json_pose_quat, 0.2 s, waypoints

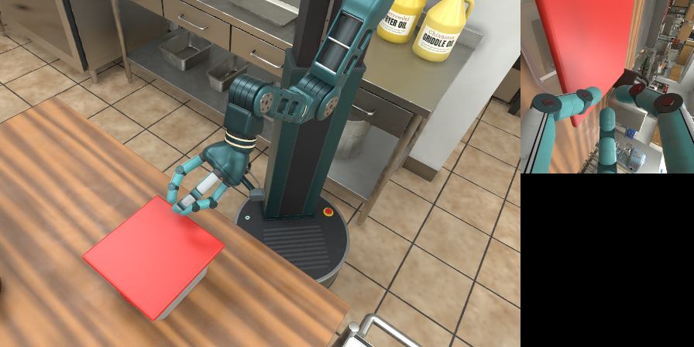R 430 -444 159, 43 -76 -48, -8 -57 82, 19, tips 0 -16 152, 16 9 152, -16 9 152. Camera 859 -410 752, -63 16 -76, 14 99 10
{"arm": {"position": [0.430, -0.444, 0.159], "rotation": [0.461, 0.859, 0.066, 0.215], "gripper": 0.019, "thumb": [0.000, -0.016, 0.152], "index": [0.016, 0.009, 0.152], "middle": [-0.016, 0.009, 0.152]}}

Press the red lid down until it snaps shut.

{"arm": {"position": [0.451, -0.458, 0.157], "rotation": [0.396, 0.883, 0.039, 0.250], "gripper": 0.011, "thumb": [0.000, -0.011, 0.152], "index": [0.012, 0.007, 0.152], "middle": [-0.012, 0.007, 0.152]}}
